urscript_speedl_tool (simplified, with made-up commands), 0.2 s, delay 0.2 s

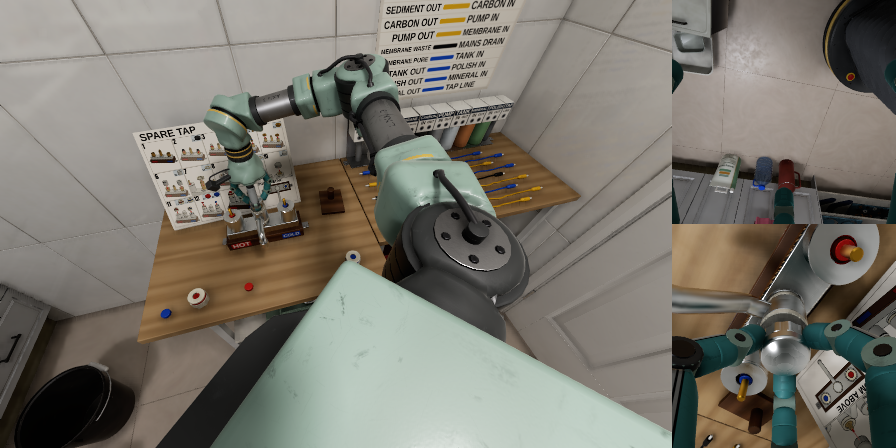R -220 502 496, 0 100 0, -33 0 94, 30, tips 0 -23 146, 21 12 146, -19 12 146. L -476 314 -229, 0 100 0, 54 0 84, 142, tips 0 82 147, 71 -41 147, -71 -41 147. Base. Head -57 50. Camera 651, 0 77 63, 100 0 0

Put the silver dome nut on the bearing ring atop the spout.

right: speedl(in_tool([-0.001, 0.004, 0.003, 0.00, 0.00, 0.00]), a=5)
right: rq_move(227)
right: set_thumb([0.000, 0.000, 0.000])
right: set_index([0.000, 0.000, 0.000])
right: set_middle([0.000, 0.000, 0.000])
left: speedl(in_tool([0.000, -0.002, 0.000, 0.00, 0.00, 0.00]), a=5)
left: rq_move(0)
left: set_thumb([0.000, 0.000, 0.000])
left: set_index([0.000, 0.000, 0.000])
left: set_middle([0.000, 0.000, 0.000])
set_base([0.000, 0.000, 0.00])
set_head([0.00, 0.00])
